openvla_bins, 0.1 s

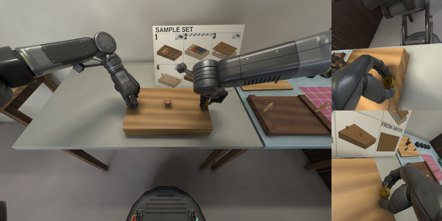R 171 -30 520, 0 61 80, 73 -55 41, 31, tips 14 23 125, 23 69 126, 6 69 126, -10 42 57, -22 42 51. L -155 -31 519, -1 60 80, -68 -59 44, 29, tips 14 -23 124, 23 -66 125, 6 -69 126, -10 -43 56, -22 -42 51. Base. Head 0 43. Camera 472, 0 -60 -80

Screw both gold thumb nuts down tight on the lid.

128 128 128 128 103 96 86 129 129 128 128 128 128 128 128 128 128 128 129 128 128 129 128 128 128 128 103 96 81 128 127 128 128 127 128 128 128 128 128 128 130 128 128 129 128 128 128 128 128
